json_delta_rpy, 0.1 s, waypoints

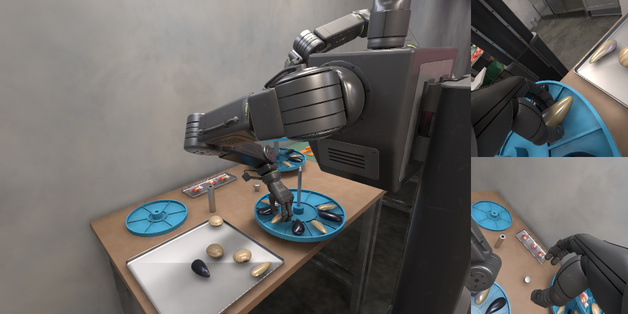R 413 -121 412, 0 0 -100, 98 17 0, 49, tips 13 9 104, 20 70 105, 5 70 105, -8 34 55, -18 33 50. L 311 -18 73, 0 0 -100, 99 -13 0, 28, tips 12 -19 104, 20 -59 105, 5 -60 105, -8 -34 52, -18 -33 47. Base. Camera -157 557 566, 71 -61 -35, -66 -75 -5

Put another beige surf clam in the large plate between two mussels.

{"right": {"position": {"x": 0.0, "y": 1.0, "z": 0.0}, "rotation": {"roll": -0.1, "pitch": 0.0, "yaw": -0.2}, "grip": 0.60, "thumb": {"thumb_x": -0.6, "thumb_y": 0.8, "thumb_z": 0.0}, "index": {"index_x": 0.0, "index_y": 0.2, "index_z": 0.0}, "middle": {"middle_x": 0.0, "middle_y": 0.2, "middle_z": 0.0}, "ring": {"ring_x": 0.0, "ring_y": 0.0, "ring_z": 0.1}, "little": {"little_x": 0.2, "little_y": 0.0, "little_z": 0.1}}, "left": {"position": {"x": -1.0, "y": -1.1, "z": -4.5}, "rotation": {"roll": 0.0, "pitch": -0.1, "yaw": -2.0}, "grip": 0.18, "thumb": {"thumb_x": -0.1, "thumb_y": -4.5, "thumb_z": -0.8}, "index": {"index_x": -0.2, "index_y": 1.2, "index_z": 0.1}, "middle": {"middle_x": 0.0, "middle_y": 2.0, "middle_z": -0.1}, "ring": {"ring_x": -0.1, "ring_y": 0.3, "ring_z": 0.4}, "little": {"little_x": 0.2, "little_y": 0.0, "little_z": -0.1}}, "base": {"forward": 0.5, "left": 0.4, "turn_left": 0.0}}
